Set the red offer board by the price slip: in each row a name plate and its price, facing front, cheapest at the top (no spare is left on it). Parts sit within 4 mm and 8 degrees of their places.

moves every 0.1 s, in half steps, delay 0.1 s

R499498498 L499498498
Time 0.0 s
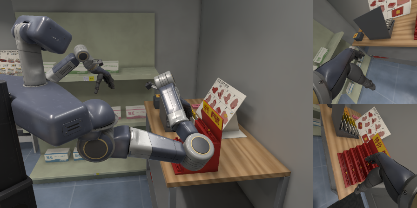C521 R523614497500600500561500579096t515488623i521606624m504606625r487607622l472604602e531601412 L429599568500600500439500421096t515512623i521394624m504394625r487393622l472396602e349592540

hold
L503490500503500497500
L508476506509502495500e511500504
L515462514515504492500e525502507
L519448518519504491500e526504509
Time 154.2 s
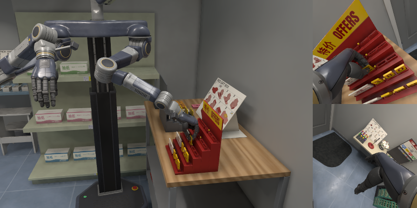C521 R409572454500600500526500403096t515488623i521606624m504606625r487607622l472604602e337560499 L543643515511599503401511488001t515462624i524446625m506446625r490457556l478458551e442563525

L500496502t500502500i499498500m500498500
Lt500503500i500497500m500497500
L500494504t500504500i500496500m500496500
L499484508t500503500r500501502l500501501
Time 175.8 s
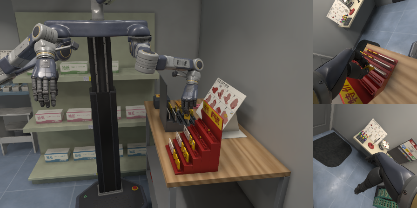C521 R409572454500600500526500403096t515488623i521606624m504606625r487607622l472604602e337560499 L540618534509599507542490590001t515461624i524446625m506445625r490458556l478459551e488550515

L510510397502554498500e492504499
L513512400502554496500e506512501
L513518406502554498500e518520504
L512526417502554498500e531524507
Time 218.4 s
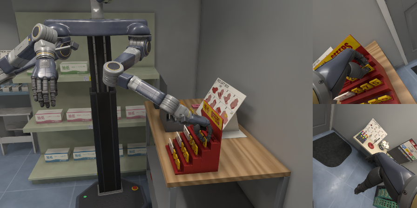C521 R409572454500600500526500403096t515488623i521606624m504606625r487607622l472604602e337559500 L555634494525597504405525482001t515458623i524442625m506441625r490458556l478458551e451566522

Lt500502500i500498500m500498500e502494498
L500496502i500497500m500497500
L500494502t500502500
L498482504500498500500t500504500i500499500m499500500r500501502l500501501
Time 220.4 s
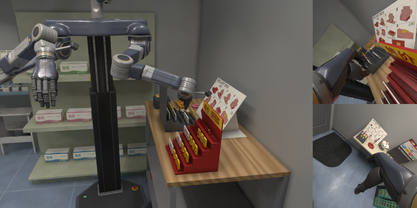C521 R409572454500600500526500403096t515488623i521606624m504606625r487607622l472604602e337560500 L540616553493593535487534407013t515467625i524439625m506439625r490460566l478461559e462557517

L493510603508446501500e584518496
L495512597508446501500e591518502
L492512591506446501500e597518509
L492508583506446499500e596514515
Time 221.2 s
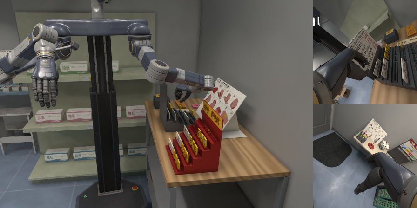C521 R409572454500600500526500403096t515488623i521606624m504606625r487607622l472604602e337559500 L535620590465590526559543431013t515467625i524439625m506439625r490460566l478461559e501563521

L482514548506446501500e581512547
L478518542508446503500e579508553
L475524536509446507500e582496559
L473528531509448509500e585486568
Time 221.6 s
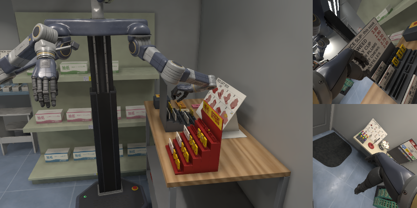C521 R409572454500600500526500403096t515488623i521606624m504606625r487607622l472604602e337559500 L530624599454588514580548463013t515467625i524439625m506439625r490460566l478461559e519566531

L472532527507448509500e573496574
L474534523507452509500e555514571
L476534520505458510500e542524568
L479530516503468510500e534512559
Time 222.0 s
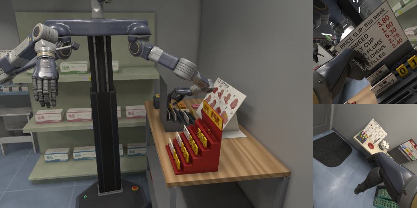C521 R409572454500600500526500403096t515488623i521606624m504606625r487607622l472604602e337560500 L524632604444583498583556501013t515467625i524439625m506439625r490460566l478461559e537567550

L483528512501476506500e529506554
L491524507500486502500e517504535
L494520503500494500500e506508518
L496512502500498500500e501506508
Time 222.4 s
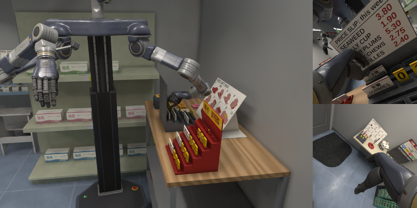C521 R409572454500600500526500403096t515488623i521606624m504606625r487607622l472604602e337559500 L522637606442581492580559511013t515467625i524439625m506439625r490460566l478461559e541568558

L498506502
hold
hold
hold
L496512500
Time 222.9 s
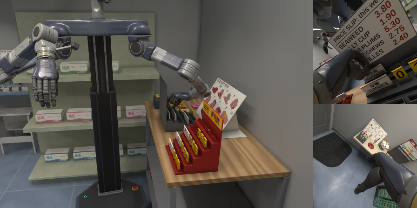C521 R409572454500600500526500403096t515488623i521606624m504606625r487607622l472604602e337559500 L521638606442581491580559512013t515467625i524439625m506439625r490460566l478461559e541569559

L492526501
L494528501
L498524502500500498500
L500518502501500492500
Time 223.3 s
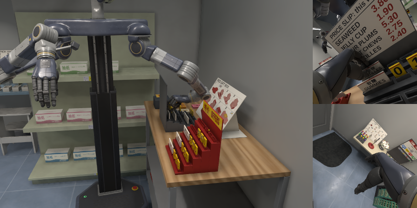C521 R409572454500600500526500403096t515488623i521606624m504606625r487607622l472604602e337559500 L521643606442581491580559512012t515467625i524439625m506440625r490460566l478461559e540572560

L502510502503500486500e501488490
L500504502501500488500
Lt500501500
hold
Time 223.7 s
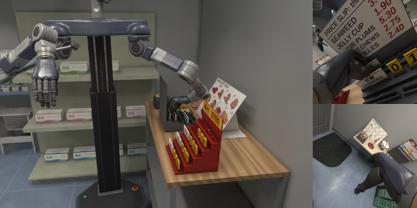C521 R409572454500600500526500403096t515488623i521606624m504606625r487607622l472604602e337559500 L521646606448585492584553512012t515466624i524439625m506439625r490460566l478461559e541571559

L500500502
Lt500496500i500504500m500504500
Lt500495500i500505500
Lt500495500i500501500m501500500
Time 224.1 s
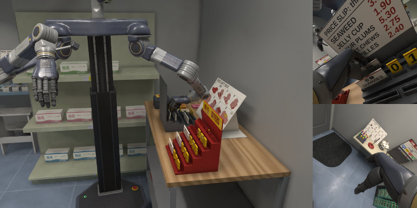C521 R409572454500600500526500403096t515488623i521606624m504606625r487607622l472604602e337559500 L522646606448585492584553512009t515464624i524440626m506440626r490460566l478461559e540571559

Lt500495500m500499500
Lt500496500
Lt500499499i499503499m500502499
Lt501496497i499506498m500505498r500500499l501500499
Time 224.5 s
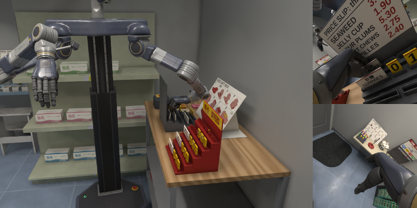C521 R409572454500600500526500403096t515488623i521606624m504606625r487607622l472604602e337559500 L522646606448585492584553512005t515459625i524440626m506439626r490460566l478461559e540571559

Lt501492497i499508498m500507498r500500497l501500497
Lt501491497
Lr500500497l501500497
Lr500500497
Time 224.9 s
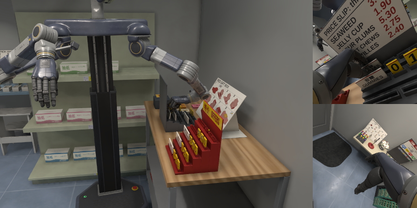C521 R409572454500600500526500403096t515488623i521606624m504606625r487607622l472604602e337559500 L521646606448585492584553512001t515458624i524442626m507442625r490460563l479461556e540571559

L496500500i498506498l500499498
L492500501r500500497l500500498
hold
L496498500r500499497l500499498
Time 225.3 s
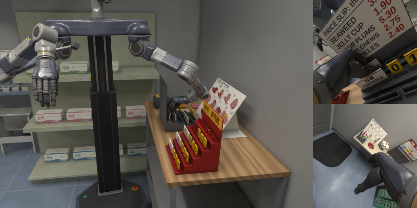C521 R409572454500600500526500403096t515488623i521606624m504606625r487607622l472604602e337559500 L521646606448585492584553512001t515458624i524442626m507442625r490460560l479460554e540571559

L500484502
L506466501
L516450501500506496500r500499499l500499499e502464478
L526440496499514490500e499450464
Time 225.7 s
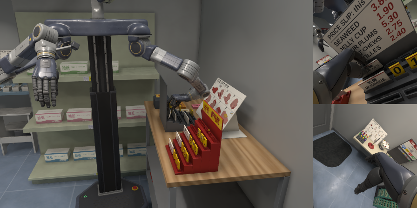C521 R409572454500600500526500403096t515488623i521606624m504606625r487607622l472604602e337559500 L522641606448585492584552512001t515458624i523443625m507442625r490459557l479459552e540570558

L531436489497526484500e485444443
L533438483496536478500t501491497r499499499e467442425
L530444475494542474500e454442420
L525450470494544474500e445444423
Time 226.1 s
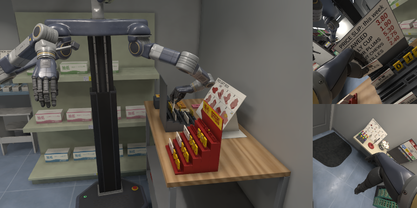C521 R409572454500600500526500403096t515488623i521606624m504606625r487607622l472604602e337559500 L530628603460592500591540491001t515459624i523443625m507442625r490458557l478459551e537558546

L521460464492546477500e431450422
L516472458492548479500e425458431
L512484453492548479500e415464434
L509492449492548481500e410468442
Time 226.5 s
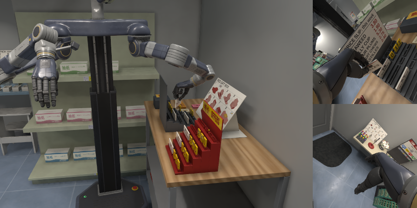C521 R409572454500600500526500403096t515488623i521606624m504606625r487607622l472604602e337560500 L535620594478597505588522457001t515459624i523443625m507442625r490458556l478459551e523546530

L503500449492550483500e407476450
L499506450492550483500e404482459
L498508454493550485500e405486467
L494508458493550485500e403490475
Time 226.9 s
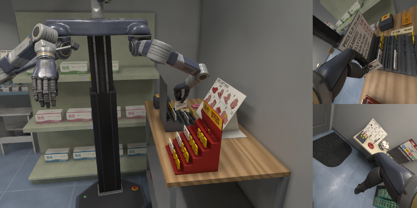C521 R409572454500600500526500403096t515488623i521606624m504606625r487607622l472604602e337559500 L537621583494600505567508426001t515459624i523443625m507442625r490458556l478459551e503541519

L493510463493550485500e406488483
L491510469493550487500e409488488
L489508473491552487500e415484496
L490508477491552489500e424484501
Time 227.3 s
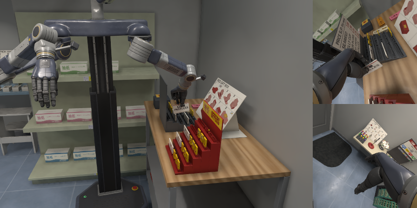C521 R409572454500600500526500403096t515488623i521606624m504606625r487607622l472604602e337560500 L535623574505600499534497406001t515459624i523443625m507442625r490458556l478459551e483538515

L488508479493550489500e426484505
L488506481493550489500e432480508
L488506481493552491500e445474511
L490504481495552490500e453472512
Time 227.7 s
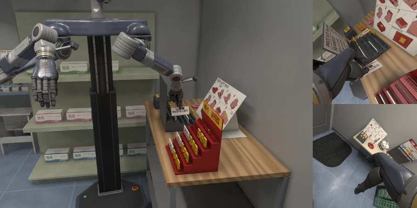C521 R409572454500600500526500403096t515488623i521606624m504606625r487607622l472604602e337559500 L533625569512599490495490401001t515459624i523443625m507442625r490458556l478459551e467534515

L490500479495552490500t500491497m499505498r500499499e465468515
L492498479497554492500
L494496476499554490500e473476515
L498494474503552490500e459496514
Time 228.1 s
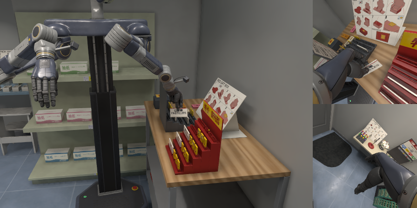C521 R409572454500600500526500403096t515488623i521606624m504606625r487607622l472604602e337559500 L531625563512598482456489411001t515459624i523443625m506443625r490457556l478458551e460526518

L503492472507552489500e439524514
L509492469507552491500e425554515
L518492460511552491500
L528494453515550491500
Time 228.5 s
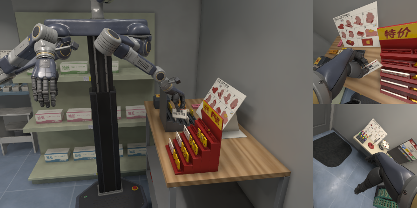C521 R409572454500600500526500403096t515488623i521606624m504606625r487607622l472604602e337559500 L532623556512598482425498434001t514459624i523443625m506443625r490457556l478459551e447530522

L537498448519548492500
L547500445523546492500
L549504445523540492500
L546506452521534490500
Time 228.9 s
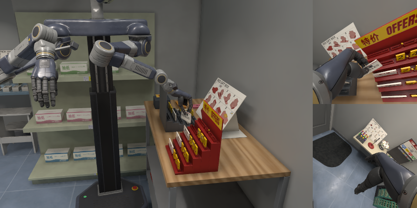C521 R409572454500600500526500403096t515488623i521606624m504606625r487607622l472604602e337559500 L541623544514599494407511466001t514459624i523443625m506443625r490457556l478459551e439543524

L539508462517526490500
L528512473513518493500
L515516487508510495500
L508518497
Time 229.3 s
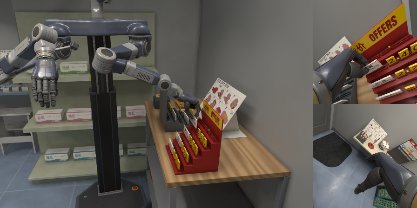C521 R409572454500600500526500403096t515488623i521606624m504606625r487607622l472604602e337559500 L548625537519598503403520485001t514459624i523443625m506443625r490457556l478459551e441551523

L502512502
hold
hold
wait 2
L502500504
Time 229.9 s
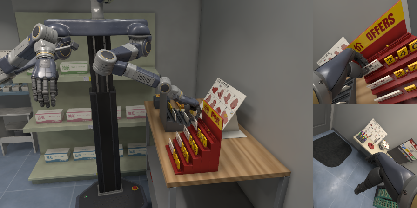C521 R409572454500600500526500403096t515488623i521606624m504606625r487607622l472604602e337559500 L548628536520598504403520485001t514459624i523443625m506443625r490457556l478459551e442553524

hold
L502500504
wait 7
L504504504498500504500
L506508503499500506500
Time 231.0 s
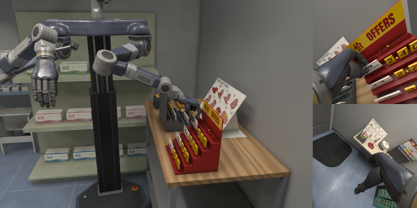C521 R409572454500600500526500403096t515488623i521606624m504606625r487607622l472604602e337559500 L549628536520598503403520485001t514459624i523443625m506443625r490457556l478459551e442554523

L506508503498500504500
L502508502
L500512504
L500516504
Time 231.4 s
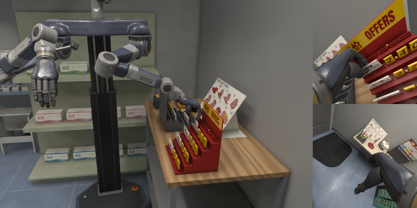C521 R409572454500600500526500403096t515488623i521606624m504606625r487607622l472604602e337559500 L549630536517599503403517485001t514459624i523443625m506443625r490457556l478459551e444555523

L500520504
L500520502
L500514502
hold
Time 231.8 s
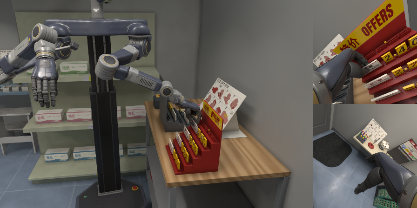C521 R409572454500600500526500403096t515488623i521606624m504606625r487607622l472604602e337559500 L549634536517599503403517485001t514459624i523443625m506443625r490457556l478459551e444558523

hold
Lt500493497i500503499m500503498
Lt500498499i500501499m500501499
L500498504t500501500i500499500m500499500
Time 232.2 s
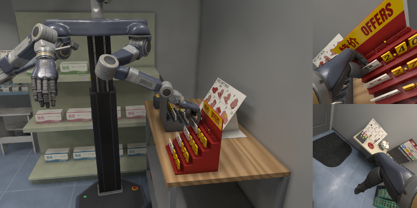C521 R409572454500600500526500403096t515488623i521606624m504606625r487607622l472604602e337559500 L549634536517598503403517485001t514459624i524443625m506443625r490457556l478459551e444559523

L500496504t500502500i500498500m500498500
L500496502t500503500i500496500m500497500
L500494502t500503500m500497500
L497480506500498502500t500504500i500499500m500499500r500501502l500501502e503474494
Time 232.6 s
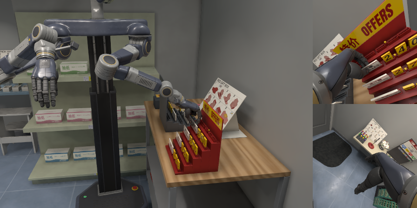C521 R409572454500600500526500403096t515488623i521606624m504606625r487607622l472604602e337559500 L549634536517599503403517485007t514462624i524440625m506440625r490457556l478459551e444558523

L493464511498494502500t500504500r500501504l501503503e505450489
L486456517496482500500r500503505l501502505e509424489
L480454524494470503500t501502500r500501506e494438499
L477458532494458503500l500500502e473488515
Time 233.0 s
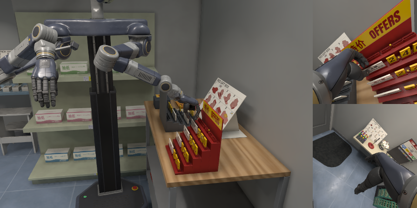C521 R409572454500600500526500403096t515488623i521606624m504606625r487607622l472604602e337559500 L546626538516599502404516475012t514466624i524440625m506440625r490460561l479461555e444548522

L478464544494450501500r500499503l500500502
L484474548496446500500r500500502
L492488547498444502500r500500502l500500502
L500502544498444502500e525528488
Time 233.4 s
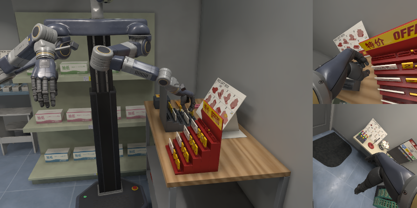C521 R409572454500600500526500403096t515488623i521606624m504606625r487607622l472604602e337559500 L542619548513599504423513437012t515467624i524440625m506440625r490459565l478461558e439551525

L504510544498446502500l501500501e540520480
L506512544498446502500e548518477
L506514544498444502500e554520477
L504514544498444502500e562518478
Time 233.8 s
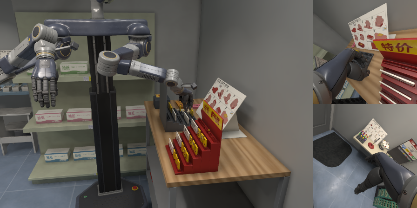C521 R409572454500600500526500403096t515488623i521606624m504606625r487607622l472604602e337559500 L542621556510599507451511414012t515467624i524440625m506440625r490459566l479461559e446554521

L502514542498446502500e566512480
L502512540498446502500e569508482
L502510538498446502500e573506485
L502510538498446502500e577504489
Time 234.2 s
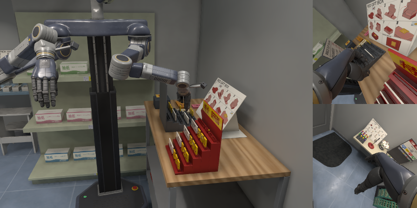C521 R409572454500600500526500403096t515488623i521606624m504606625r487607622l472604602e337560500 L543624565505599509490510401012t515467624i524440625m506440625r490459566l479461559e460557517

L502512540498446502500e582504492
L502512540498446502500e582504496
L502510540498446502500e585504502
L502512542498446502500e587506508
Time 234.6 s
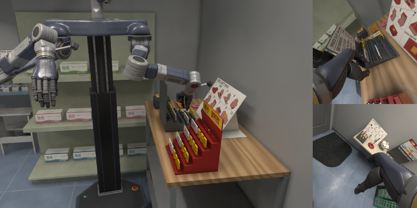C521 R409572454500600500526500403096t515488623i521606624m504606625r487607622l472604602e337559500 L543627573500600509531509405012t515467624i524440625m506440625r490459566l479461559e477558515

L504514542498446502500e588508514
L504516544500446502500e592506522
L506516546500446502500e591506528
L506520548500446502500e592508536
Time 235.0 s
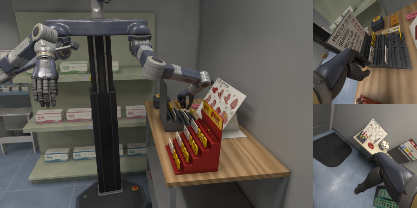C521 R409572454500600500526500403096t515488623i521606624m504606625r487607622l472604602e337559500 L543630582495600508566510426012t515467624i524440625m506440625r490459566l479461559e497559518

L507522550500446502500e593510546
L507524554500446502500e591510554
L509526555500446504500
L509530557500446504500
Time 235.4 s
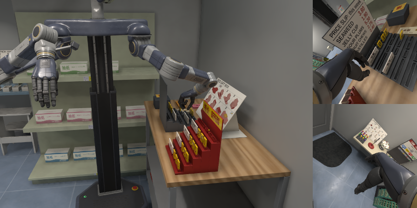C521 R409572454500600500526500403096t515488623i521606624m504606625r487607622l472604602e337559500 L545635593490599506591511459012t515467624i524440625m506440625r490459566l479461559e517561528

L511532557500446502500
L509532555498450502500e570512586
L509530551498456502500e560508585
L506528542500466502500e543510570
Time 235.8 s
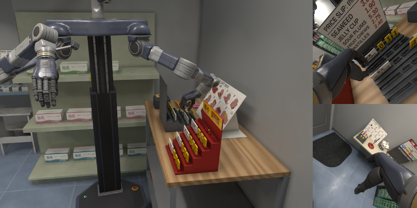C521 R409572454500600500526500403096t515488623i521606624m504606625r487607622l472604602e337559500 L547642604486599500599514497012t515467624i524440625m506440625r490459566l479461559e535565546

L505526530500474502500
L501522516500484500500
L499520508
L498512502
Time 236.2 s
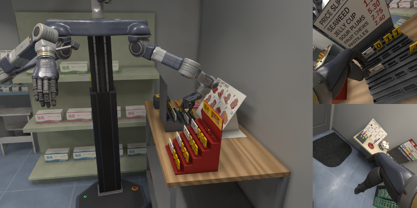C521 R409572454500600500526500403096t515488623i521606624m504606625r487607622l472604602e337560500 L549648610484599498598516514012t515467624i524440625m506440625r490459566l479461559e542568559

L498504502
hold
hold
hold
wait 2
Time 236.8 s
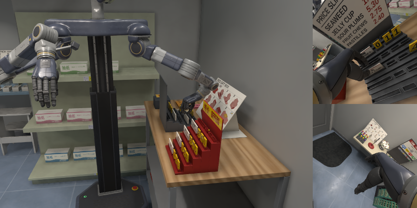C521 R409572454500600500526500403096t515488623i521606624m504606625r487607622l472604602e337559500 L549649610485599498598516513012t515467624i524440625m506440625r490459566l479461559e542569559

L496498498
hold
hold
hold
L498510500498498500500
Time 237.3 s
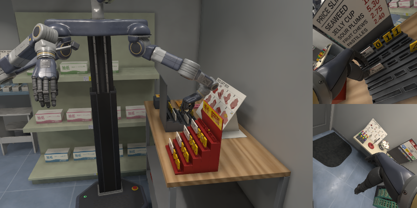C521 R409572454500600500526500403096t515488623i521606624m504606625r487607622l472604602e337559500 L548649609485599498598515513012t515467624i524440625m506440625r490459566l479461559e541569559

L498522498
L498528500
L498526502
L498516502
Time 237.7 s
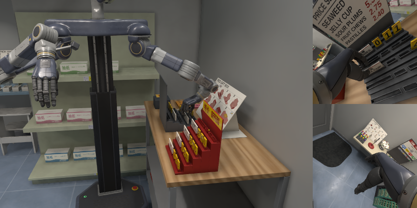C521 R409572454500600500526500403096t515488623i521606624m504606625r487607622l472604602e337559500 L548653609484599497598516514012t515467624i524440625m506440625r490459566l479461559e541571561

hold
hold
hold
Lt500496500i500504500m500504500
hold
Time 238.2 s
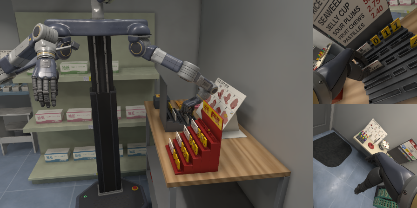C521 R409572454500600500526500403096t515488623i521606624m504606625r487607622l472604602e337559500 L548655609484599497598516514012t515467624i524440625m506440625r490459566l479461559e541572561

Li500504500m500504500
Lt500497500i500504500m501504500
Lt500497500i500504500m501504500
Lt500501500i500505500m500504500
